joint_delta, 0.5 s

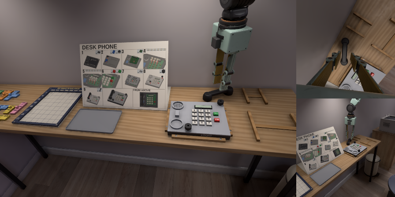R joints 69 47 99 0 32 89, 327 -761 87, 1 -3 -100, -38 93 -3, 44. Torso joints 158. Camera 480 -83 520, 21 -77 -61, -98 -18 -11

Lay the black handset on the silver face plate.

R503513494506487443500
